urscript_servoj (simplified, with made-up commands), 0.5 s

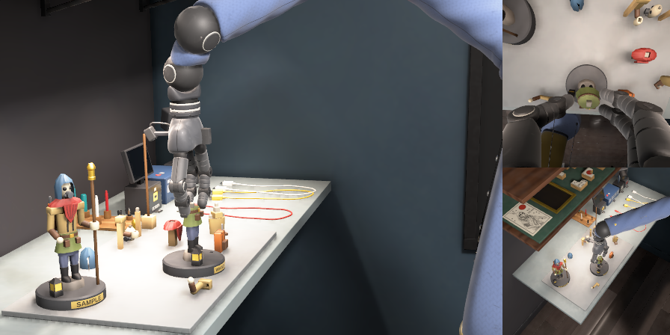R joints 126 14 -127 97 -61 30 -119, 789 -27 152, 1 -3 -100, 32 -95 3, 43, tips 0 -32 176, 15 32 178, -15 34 178. Torso joints 579. Base. Camera -194 1239 548, 54 -82 -20, -84 -55 -2
servoj([2.1968, 0.2418, -2.2169, 1.6980, -1.0607, 0.5268, -2.0778])
rq_move(183)
set_thumb([0.000, -0.032, 0.176])
set_index([0.015, 0.032, 0.178])
set_middle([-0.015, 0.034, 0.178])
set_torso([0.579])
set_base([0.000, 0.000, 0.0000])

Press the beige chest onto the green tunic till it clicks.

servoj([2.2199, 0.2416, -2.2090, 1.6900, -1.0778, 0.5553, -2.0891])
rq_move(174)
set_thumb([0.000, -0.036, 0.176])
set_index([0.015, 0.035, 0.178])
set_middle([-0.015, 0.035, 0.178])
set_base([0.000, 0.000, -0.0001])
